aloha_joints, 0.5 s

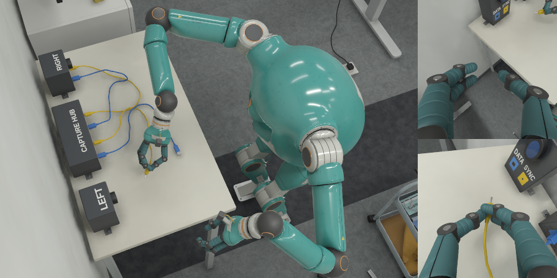R joints 109 61 -84 118 -123 44 -64, 551 -5 69, 48 50 -72, 86 -41 29, 0, tips 0 -9 144, 12 -3 142, -12 12 147. L joints 34 65 29 129 -100 89 -98, 480 318 170, 62 -36 -70, -66 -72 -21, 34, tips 0 26 146, 12 -24 147, -12 -24 147. Torso joints 391. Base. Camera 696 732 1621, -21 -43 -88, -92 39 3
[0.587, 1.137, 0.502, 2.251, -1.741, 1.552, -1.713, 0.27, 0.000, 0.026, 0.146, 0.012, -0.024, 0.147, -0.012, -0.024, 0.147, 1.909, 1.073, -1.474, 2.051, -2.151, 0.775, -1.112, 0.00, 0.000, -0.009, 0.144, 0.012, -0.003, 0.142, -0.012, 0.012, 0.147, 0.391, 0.000, 0.000, 0.000]

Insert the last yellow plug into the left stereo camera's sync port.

[0.584, 1.134, 0.499, 2.250, -1.744, 1.550, -1.716, 0.27, 0.000, 0.026, 0.146, 0.012, -0.025, 0.147, -0.012, -0.025, 0.147, 1.986, 0.699, -1.476, 1.818, -2.360, 1.294, -0.541, 0.00, 0.000, 0.016, 0.129, 0.012, -0.016, 0.134, -0.012, -0.017, 0.131, 0.392, 0.000, 0.000, 0.000]
